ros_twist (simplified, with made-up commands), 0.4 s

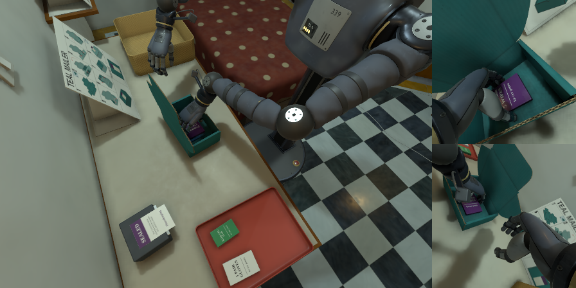R 529 -304 966, 0 0 -100, 79 61 0, 44, tips 15 18 124, 21 76 125, 4 76 125, -13 77 121, -27 78 110. L 547 -103 827, -1 0 -100, -100 -4 1, 85, tips 15 3 124, 21 -97 125, 4 -96 125, -13 -97 122, -28 -97 106. Camera 714 338 1513, -27 -39 -88, -85 52 3

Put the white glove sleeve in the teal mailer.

right_twist: {linear: {x: 0.000, y: 0.000, z: 0.000}, angular: {x: 0.00, y: 0.00, z: 0.00}}
right_gripper: {position: 0.044}
right_thumb: {thumb_x: 0.000, thumb_y: 0.000, thumb_z: 0.000}
right_index: {index_x: 0.000, index_y: 0.000, index_z: 0.000}
right_middle: {middle_x: 0.000, middle_y: 0.000, middle_z: 0.000}
right_ring: {ring_x: 0.000, ring_y: 0.000, ring_z: 0.000}
right_little: {little_x: 0.000, little_y: 0.000, little_z: 0.000}
left_twist: {linear: {x: -0.001, y: 0.018, z: 0.102}, angular: {x: 0.00, y: 0.00, z: 0.07}}
left_gripper: {position: 0.081}
left_thumb: {thumb_x: 0.001, thumb_y: -0.010, thumb_z: 0.001}
left_index: {index_x: 0.000, index_y: 0.006, index_z: 0.001}
left_middle: {middle_x: 0.000, middle_y: 0.003, middle_z: 0.000}
left_ring: {ring_x: 0.000, ring_y: 0.003, ring_z: 0.000}
left_little: {little_x: 0.000, little_y: 0.002, little_z: 0.000}
